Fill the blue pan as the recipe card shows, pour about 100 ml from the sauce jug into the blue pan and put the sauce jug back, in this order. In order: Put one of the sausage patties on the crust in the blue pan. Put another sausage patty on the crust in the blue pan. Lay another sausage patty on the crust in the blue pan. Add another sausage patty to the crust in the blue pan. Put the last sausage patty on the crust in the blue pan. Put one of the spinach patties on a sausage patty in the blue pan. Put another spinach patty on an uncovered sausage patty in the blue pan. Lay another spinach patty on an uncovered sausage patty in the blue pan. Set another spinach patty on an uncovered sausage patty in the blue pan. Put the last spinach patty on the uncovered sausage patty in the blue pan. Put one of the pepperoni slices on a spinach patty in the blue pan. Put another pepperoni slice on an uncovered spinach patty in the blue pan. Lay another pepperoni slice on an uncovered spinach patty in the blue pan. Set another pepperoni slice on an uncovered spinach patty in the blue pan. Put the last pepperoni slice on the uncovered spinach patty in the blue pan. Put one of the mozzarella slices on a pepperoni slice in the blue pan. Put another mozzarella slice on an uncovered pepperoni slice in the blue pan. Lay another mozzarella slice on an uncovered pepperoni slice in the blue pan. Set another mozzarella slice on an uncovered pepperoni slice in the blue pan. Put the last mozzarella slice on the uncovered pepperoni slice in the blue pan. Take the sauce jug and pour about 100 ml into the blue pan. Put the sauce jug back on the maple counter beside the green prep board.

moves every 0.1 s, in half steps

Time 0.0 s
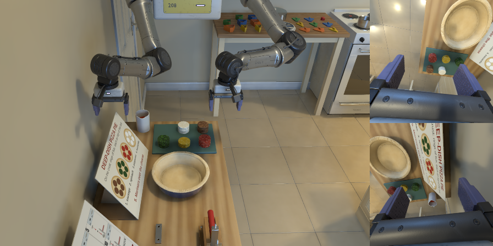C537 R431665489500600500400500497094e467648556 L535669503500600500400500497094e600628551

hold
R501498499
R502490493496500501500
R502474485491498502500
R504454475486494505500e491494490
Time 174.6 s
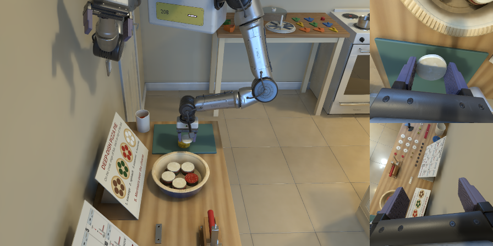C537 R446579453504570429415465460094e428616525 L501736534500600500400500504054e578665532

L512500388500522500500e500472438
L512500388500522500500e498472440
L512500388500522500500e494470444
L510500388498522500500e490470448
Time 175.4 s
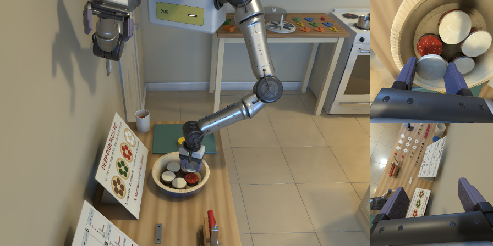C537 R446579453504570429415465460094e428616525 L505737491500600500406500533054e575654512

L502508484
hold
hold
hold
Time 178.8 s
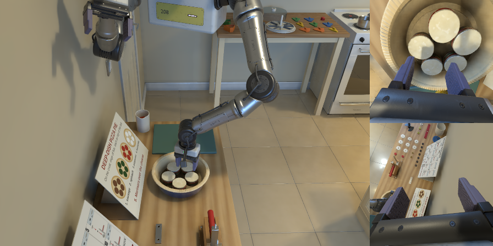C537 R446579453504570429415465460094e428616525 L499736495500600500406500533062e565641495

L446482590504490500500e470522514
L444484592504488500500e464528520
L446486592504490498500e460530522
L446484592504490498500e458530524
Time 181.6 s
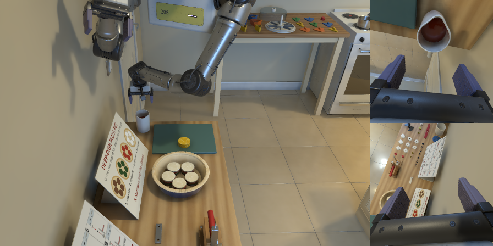C537 R446579453504570429415465460094e428616525 L443719591499599515400500494091e508661535

L502502498e468466468
L502514494e480478480
L502530488e496496496
L504556482498500500500e506508510
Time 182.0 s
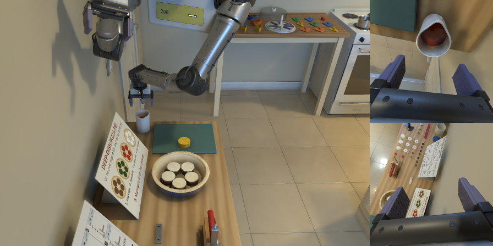C537 R446579453504570429415465460094e428616525 L443723589499599514400500494091e504656531

L504576478e508514520
L502578484498500500500e504516526
L500554494
L500522500
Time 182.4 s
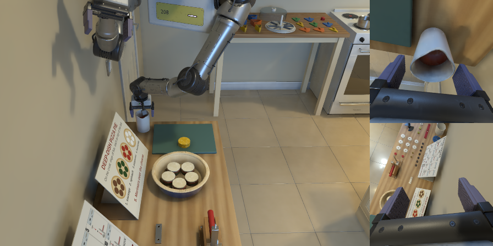C537 R446579454504570429415465460094e428616525 L444737586499599513400500494091e505659536

hold
hold
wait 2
R500504500 L500498500
R500510500e500510500 Le500506494
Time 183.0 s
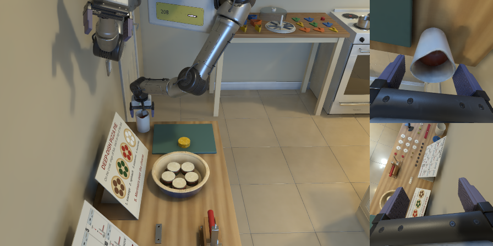C537 R446579453504570429415465460094e428616525 L444737586499599513400500494091e505659536

R500518500e500518500 L500498500e500514490
R500524500e500524500 Le500520486
R500528500e500530500 Le500524484
R500534500e500534500 Le500528482
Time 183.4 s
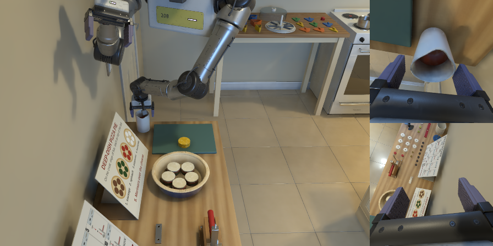C537 R446584453504570429415465460094e428621525 L444737586499599513400500494091e505663534

R500538500e500538500 Le498530482
R500540500e500540500 Le498530482
R500540500e500540500 Le498532484
R500538500e500538500 Le496532484
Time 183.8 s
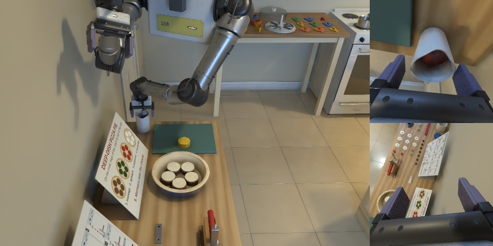C537 R446593454504570429415465460094e428630525 L444737586499599513400500494091e505670530

R500536500e500536498 Le496530486
R500532500e500532500 Le496526488
R500526500e500526500 Le496520492
R500520500e500520500 L500502500e498516494
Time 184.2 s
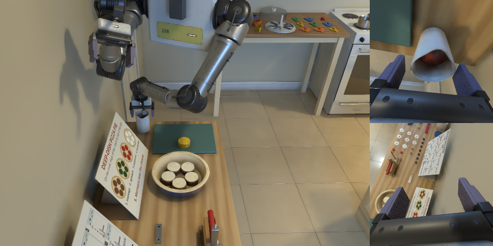C537 R446599454504570429415465460094e428637525 L444736586499599513400500494091e504675527

R500514500 L500504500e498510498
hold
hold
L500500500
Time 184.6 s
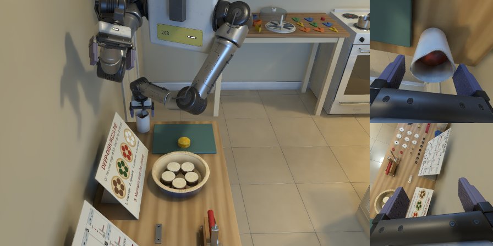C537 R446601454504570429415465460094e428638525 L444737586499599513400500494091e504676527

hold
hold
L500512500500498500500
L500522500
L500524500
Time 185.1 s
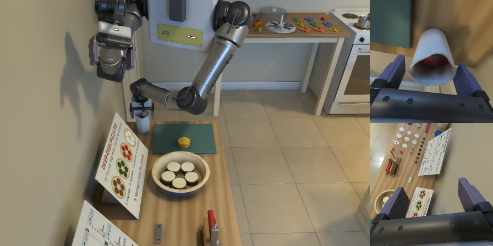C537 R446601454504570429415465460094e428639525 L444739586499599513400500493091e505677527

L498518500
L498510498
L500504500
hold
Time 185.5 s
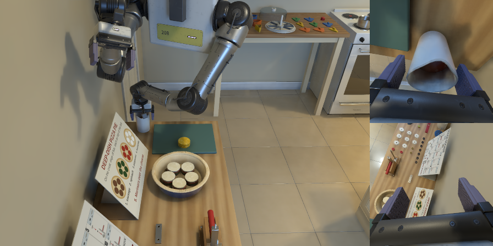C537 R446601453504570429415465460094e428639525 L444742586499599513400500493091e505678528

L500500500500500500466
hold
hold
hold
hold
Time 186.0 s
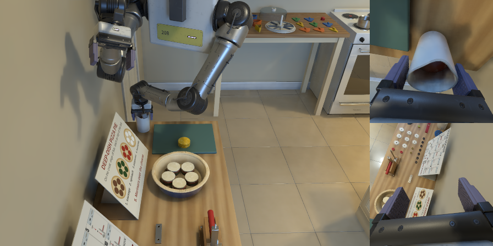C537 R446601454504570429415465460094e428639525 L444742586499599513400500493074e505678528

hold
hold
hold
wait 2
L502484500
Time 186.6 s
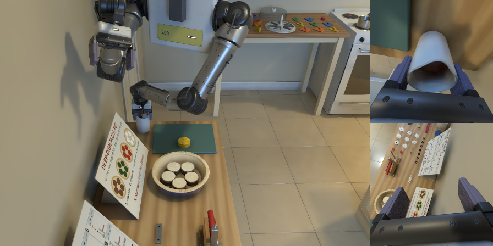C537 R446601454504570429415465460094e428639525 L444742586499599513400500493070e505678529

L506464498
L520442492500498500500e508486466
L540428482500496500500e522484450
L560428470502494500500e544488440
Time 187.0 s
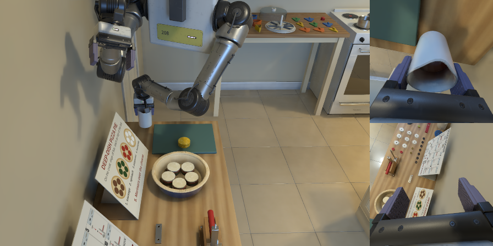C537 R446601454504570429415465460094e428639525 L448731584499599513400500492070e507675522

L572440460504490500500e562492438
L574458446504482500500e578492438
L572474434504476500500e590492440
L566486422506472500500e602490444
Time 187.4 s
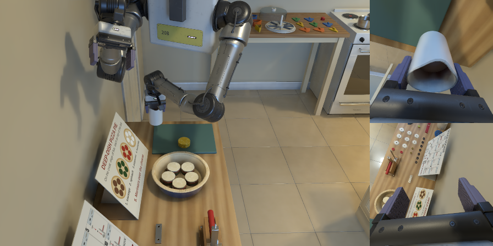C537 R446601454504570429415465460094e428639525 L463721573496599515402499480070e523674509

L560494418506468500500e606488452
L552496414506466502500e604482458
L542496412504464502500e596478464
L532496412502464502500e584478472
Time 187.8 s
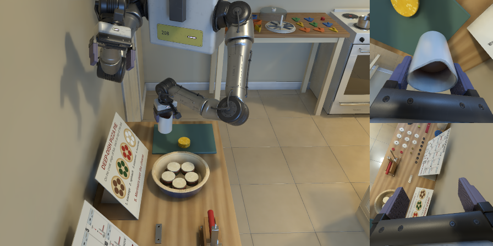C537 R446601454504570429415466460094e428639525 L475720555491598518410500456070e545670499

L522496414502464502500e574478480
L516498414502462502500e564478484
L512496412502462500500e554478486
L508496414502464500500e546480490
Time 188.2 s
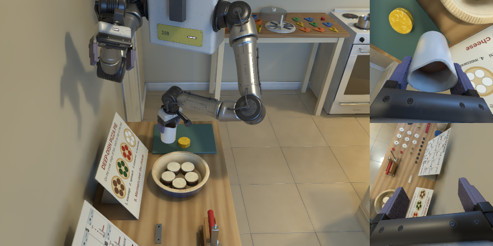C537 R446601454504570429415465460094e428639525 L478720536485598516426500433070e559666496

L504496416502464502500e540482492
L502496416500464502500e534482492
L502494418502464504500e536494504
L500490432508470512500e544506518
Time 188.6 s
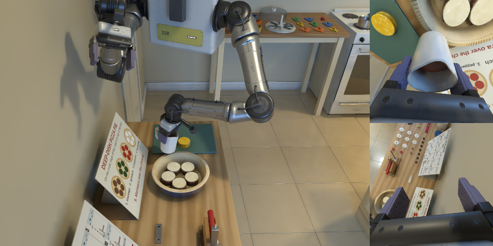C537 R446601453504570429415465460094e428639525 L479719519480597513446500416070e567663495

L498490452512478522500
L496488474514488528500
L496484490516494532500
L496484500516498532500
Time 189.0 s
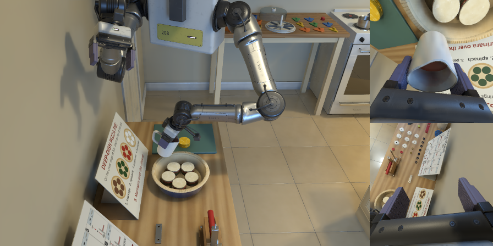C537 R446601453504570429415465460094e428639525 L478717512460589520456500410070e577663498

L498486502516500534500
L498488502516502534500
L500490500516500532500
L500490498514500530500
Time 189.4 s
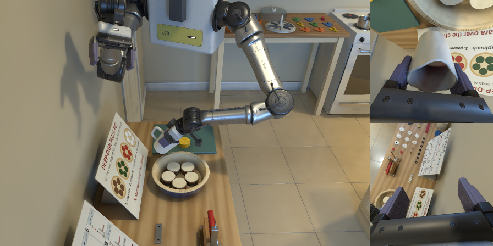C537 R446601454504570429415466460094e428639525 L478715512440574530455500411070e585663502

L502490500514500530500
L502492498510500522500
L502494500506500514500
L498496498504500508500e504498500
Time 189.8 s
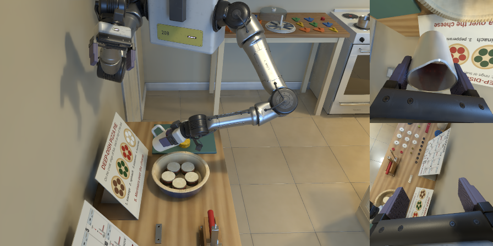C537 R446601454504570429415465460094e428639525 L478713512429561535455500411070e589664505

hold
hold
hold
L496496500506500510500
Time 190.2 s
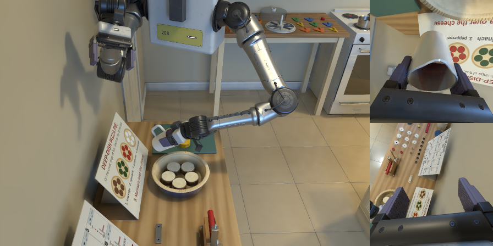C537 R446601454504570429415465460094e428639525 L478713512428560536455500411070e589663504

L490494498510500520500
L486496496508500518500
L484498494504500512500
L482496490504498510500
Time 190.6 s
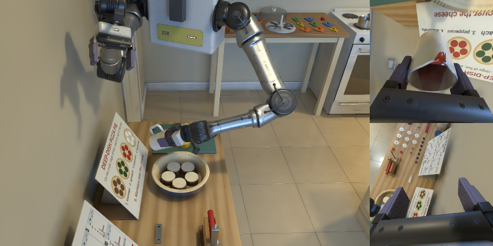C537 R446601454504570429415465460094e428639525 L475713511422549539455500411070e588666507

L482498488504500508500
L482498486504500508500
L482498482504500508500
L484498480504500508500
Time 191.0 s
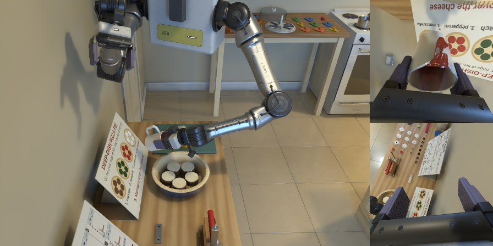C537 R446601454504570429415465460094e428639525 L471713508419544540456500410070e585669508

L488498478504500508500
L490498476504500508500
L492498472504500508500
L494498472
